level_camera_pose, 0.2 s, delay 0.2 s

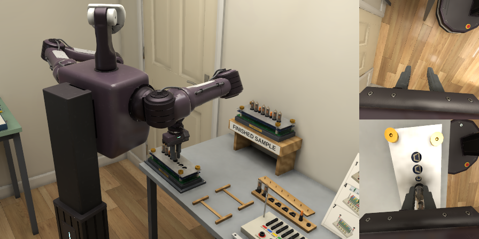R -12 849 1437, 0 100 0, -82 0 -57, 17. L -307 779 1732, 0 100 0, -63 0 -78, 36. Base. Camera 1741, 0 42 91, 100 -1 0
R497712609500600500418500443017 L423695683500600500437500422036 B500500500

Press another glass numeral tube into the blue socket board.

R497714609500600500418500443008
